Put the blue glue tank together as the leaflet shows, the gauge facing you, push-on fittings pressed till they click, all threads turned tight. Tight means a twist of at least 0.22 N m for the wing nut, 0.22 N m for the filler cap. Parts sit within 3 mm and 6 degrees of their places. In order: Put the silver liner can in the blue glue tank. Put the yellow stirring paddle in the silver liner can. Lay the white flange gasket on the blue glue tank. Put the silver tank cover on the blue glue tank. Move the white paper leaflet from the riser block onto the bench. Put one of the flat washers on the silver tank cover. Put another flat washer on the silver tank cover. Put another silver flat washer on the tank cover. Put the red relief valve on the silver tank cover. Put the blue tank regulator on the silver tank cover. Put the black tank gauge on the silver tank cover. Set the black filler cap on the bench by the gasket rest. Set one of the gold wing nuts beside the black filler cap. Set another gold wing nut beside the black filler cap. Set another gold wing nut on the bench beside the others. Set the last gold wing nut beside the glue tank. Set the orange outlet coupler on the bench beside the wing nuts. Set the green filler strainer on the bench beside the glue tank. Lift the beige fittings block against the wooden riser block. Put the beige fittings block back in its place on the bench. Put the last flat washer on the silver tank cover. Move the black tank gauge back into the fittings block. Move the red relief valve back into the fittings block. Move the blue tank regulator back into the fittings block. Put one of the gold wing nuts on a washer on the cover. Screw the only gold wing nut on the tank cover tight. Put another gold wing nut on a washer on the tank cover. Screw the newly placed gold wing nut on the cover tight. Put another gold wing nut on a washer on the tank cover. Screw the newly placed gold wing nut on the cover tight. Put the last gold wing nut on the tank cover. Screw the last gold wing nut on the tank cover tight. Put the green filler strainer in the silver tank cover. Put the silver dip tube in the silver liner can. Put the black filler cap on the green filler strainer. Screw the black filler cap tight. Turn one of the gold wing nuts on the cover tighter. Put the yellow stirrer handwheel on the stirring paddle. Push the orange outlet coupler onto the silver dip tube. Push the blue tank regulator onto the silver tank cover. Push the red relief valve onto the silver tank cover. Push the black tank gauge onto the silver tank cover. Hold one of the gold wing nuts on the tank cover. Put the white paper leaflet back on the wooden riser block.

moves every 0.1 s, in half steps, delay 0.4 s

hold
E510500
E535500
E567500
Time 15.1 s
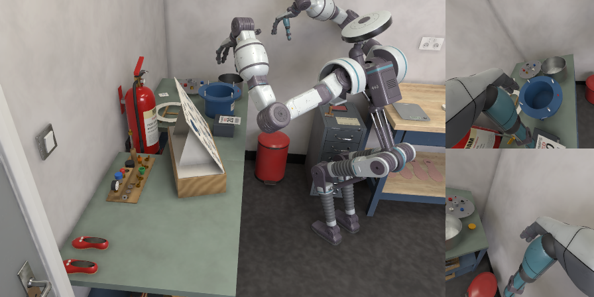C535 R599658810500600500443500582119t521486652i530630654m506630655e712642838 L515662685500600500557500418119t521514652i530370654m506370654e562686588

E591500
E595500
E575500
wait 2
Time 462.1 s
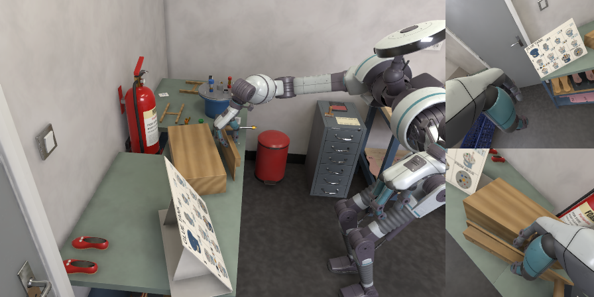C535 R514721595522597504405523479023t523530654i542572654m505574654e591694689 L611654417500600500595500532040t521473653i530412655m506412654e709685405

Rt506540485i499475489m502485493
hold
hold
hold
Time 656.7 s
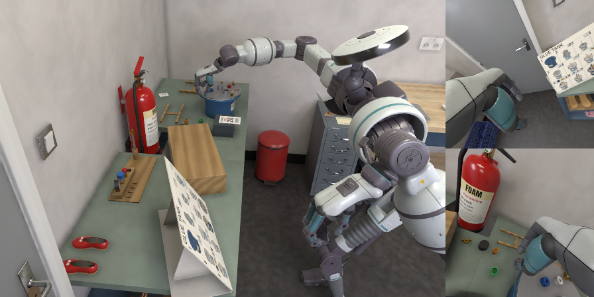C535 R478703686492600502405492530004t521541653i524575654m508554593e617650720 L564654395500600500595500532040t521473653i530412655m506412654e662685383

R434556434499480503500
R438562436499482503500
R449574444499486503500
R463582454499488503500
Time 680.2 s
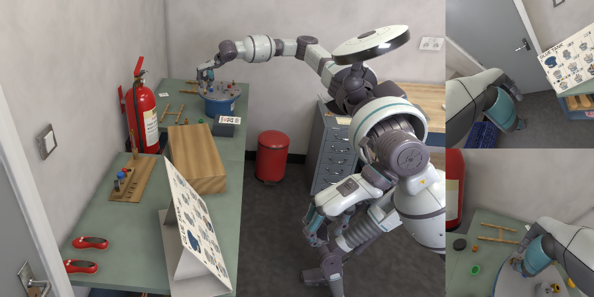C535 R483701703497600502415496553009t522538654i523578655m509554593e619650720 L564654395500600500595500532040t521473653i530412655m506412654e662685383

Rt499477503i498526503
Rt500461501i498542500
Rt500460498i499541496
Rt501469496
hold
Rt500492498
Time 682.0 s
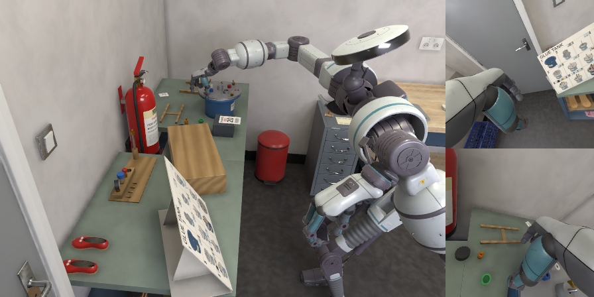C535 R475709695497600503426496567057t522506653i521611654m509554593e607650718 L564654395500600500595500532040t521473653i530412655m506412654e662685383

R526570465503532501500t501506490i502491489
R535570467503530501500t501506494i501497494
R532564475503522501500t500505497i500497498e479512491
R520548487502512499500t500506498i500496498m500500498
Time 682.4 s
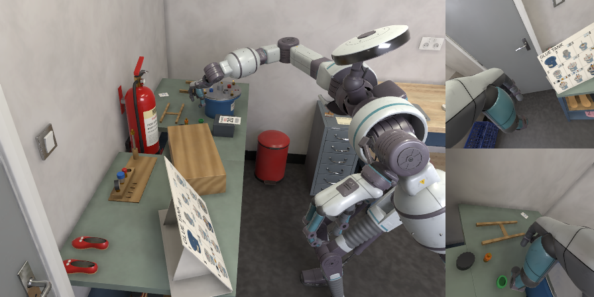C535 R472722689496600506445493583035t523520641i523596644m509554593e594651714 L564654395500600500595500532040t521473653i530412655m506412654e662685383

R508526498t500497500i500498500m499500500
R502510499499502498500t500499500m500500501
Rt500499501m500500501
R500498500500500500500t500502500
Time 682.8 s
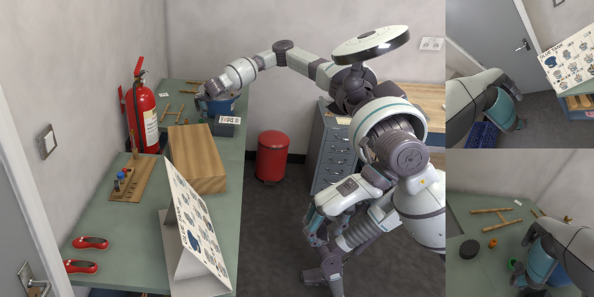C535 R477734684496600508460491591026t524526633i525590635m509554593e588654711 L564654395500600500595500532040t521473653i530412655m506412654e662685383

R501504502
R501524502500498500500
R502544504500498500500
R502548504
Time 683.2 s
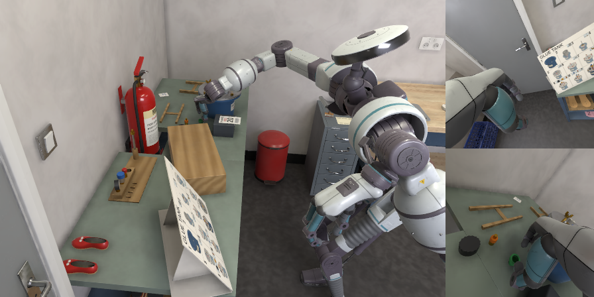C535 R479737684497600508463492592024t524527633i525588635m508554593e587655711 L564654395500600500595500532040t521473653i530412655m506412654e662685383

R501538502
R500522500
hold
hold
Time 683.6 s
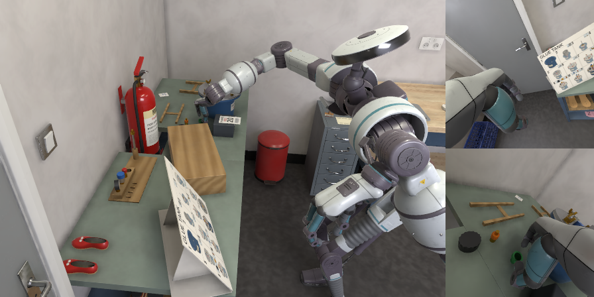C535 R479743684497600508462491592023t524528633i525588635m508554593e586656711 L564654395500600500595500532040t521473653i530412655m506412654e662685383

Rt500502500i500498500
Rt500505500i501495500
hold
Ri501495500
Rt500502500i500495500
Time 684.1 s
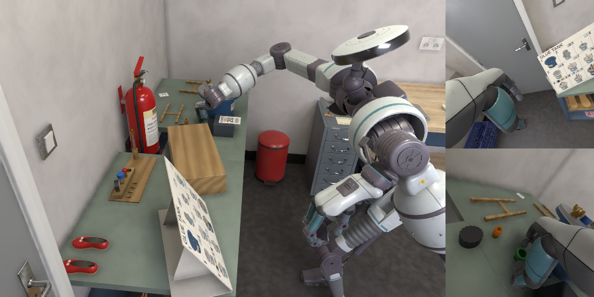C535 R479747684497600508462491592023t524528633i525588635m508554593e586658710 L564654395500600500595500532040t521473653i530412655m506412654e662685383

Ri500495500
Rt500502500i500495500
Rt500499500i500499500
Rt500501499i500499499m500500497
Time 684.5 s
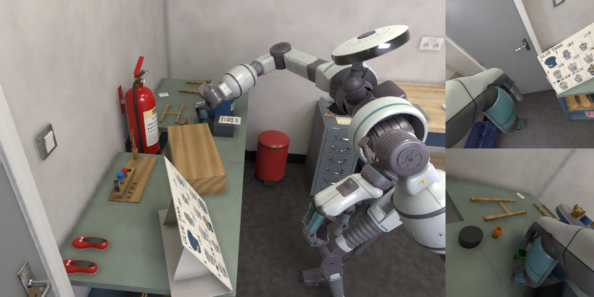C535 R479747684497600508462491592016t524533633i526583635m508554593e586658710 L564654395500600500595500532040t521473653i530412655m506412654e662685383

Rt500502499i500499499m500499496
Rt500504499i500496499
Rm500500496
Rt500503499i501496499m500500496
Rm500500496
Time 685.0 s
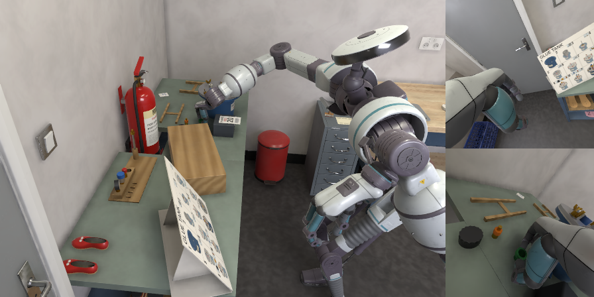C535 R479747684497600508462491592014t524533633i526580635m508554591e586658710 L564654395500600500595500532040t521473653i530412655m506412654e662685383

Rm500500496
R500494500m500500496
R500470500
R504446498500498500500m500501498e513480507
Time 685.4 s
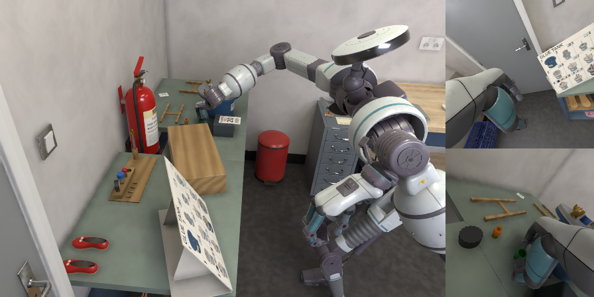C535 R479747684497600508462491592012t524534633i526579635m508554587e586658710 L564654395500600500595500532040t521473653i530412655m506412654e662685383

R515428490500494500500
R527422478500490500500
R542414468500484500500
R550406463500480500500
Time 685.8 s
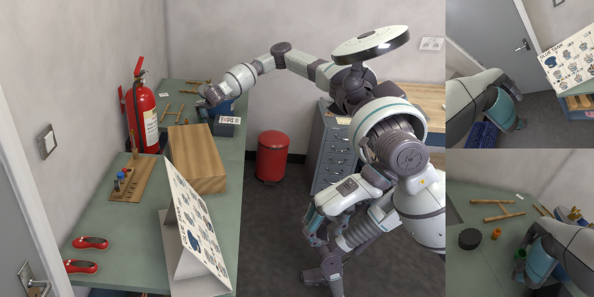C535 R479743684497600508462491592012t524534633i526579635m509554582e586657710 L564654395500600500595500532040t521473653i530412655m506412654e662685383

R557402462500476500500
R558402464499474498500
R559402466499470498500
R558404468499466498500
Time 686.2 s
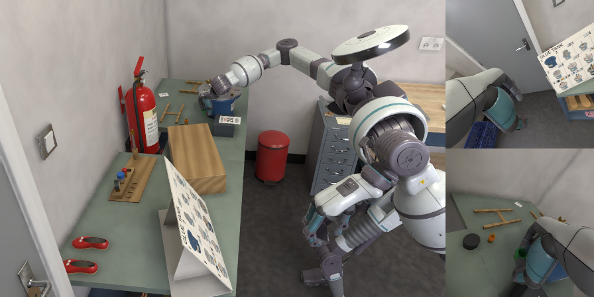C535 R485727679495600508454491588013t524534633i526579635m508555581e593653714 L564654395500600500595500532040t521473653i530412655m506412654e662685383

R558404473499460498500
R556406478499458498500
R555410484500458500500
R552414487500460500500e578506510
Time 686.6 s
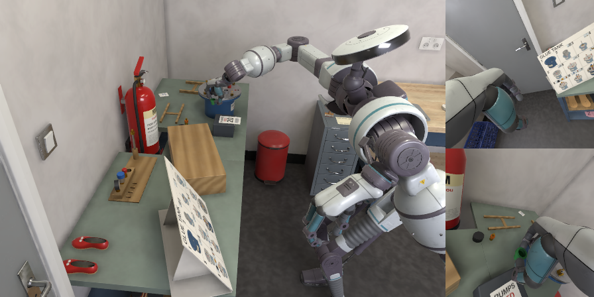C535 R495709673494600507440491579013t524534633i526579635m508555581e607650718 L564654395500600500595500532040t521473653i530412655m506412654e662685383

R551416497499460498500e575514504 Le496502500
R548418508499460498500e574520503
R547424527497460499500
R542442548497462499500
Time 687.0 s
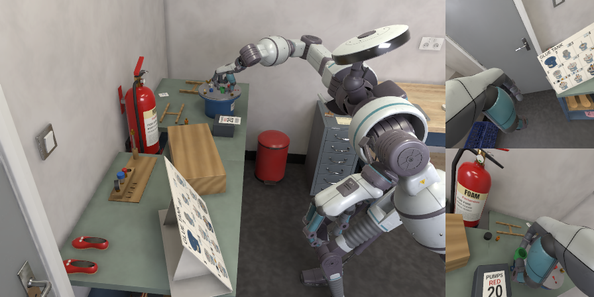C535 R507690668492600506420490559013t524534633i526579635m508555581e623649721 L564654395500600500595500532040t521473653i530412655m506412654e662685383

R526472572497462499500
R507504592499464498500
R491538601500466500500e554522491
R480558597498468501500e542520493
